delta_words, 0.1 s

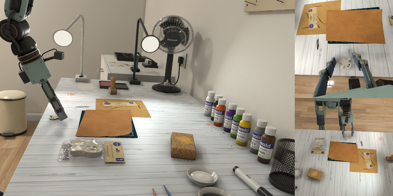R -262 295 832, 41 89 19, 42 0 -91, 65. Camera 322, 3 26 96, 100 -10 0

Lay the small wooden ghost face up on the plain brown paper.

R down 5
